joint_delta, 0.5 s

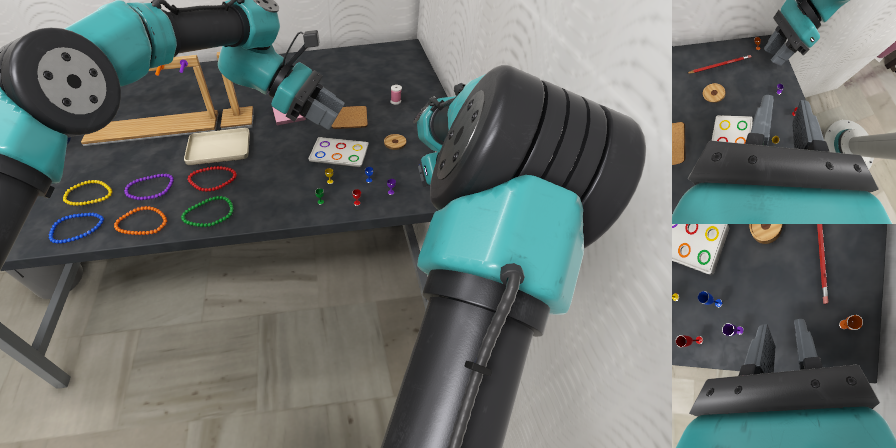R joints -6 58 73 16 16 128, 833 -122 856, 53 41 -74, 61 -79 0, 28. L joints -3 60 49 43 71 80, 803 77 975, 4 -87 -49, -100 -4 0, 28. Camera 168 -217 1431, 61 29 -74, 37 -93 -6

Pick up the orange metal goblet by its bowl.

R506494520706348402500
